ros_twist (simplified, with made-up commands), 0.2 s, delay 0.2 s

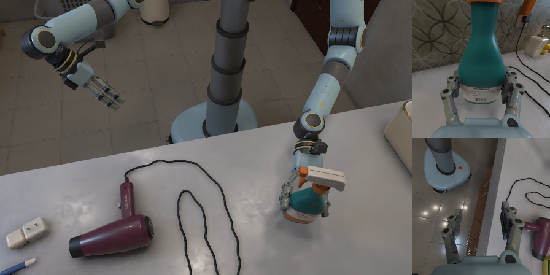R 516 -108 140, -31 50 -81, 49 81 32, 78. L 534 484 110, 92 35 -19, 36 -93 -1, 79. Camera 884 395 797, -49 -26 -83, -52 86 3

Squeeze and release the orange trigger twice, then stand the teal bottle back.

right_twist: {linear: {x: -0.010, y: 0.100, z: 0.062}, angular: {x: 0.33, y: 0.55, z: -0.34}}
right_gripper: {position: 0.078}
left_twist: {linear: {x: 0.034, y: -0.169, z: 0.001}, angular: {x: 0.03, y: -0.04, z: -0.70}}
left_gripper: {position: 0.076}
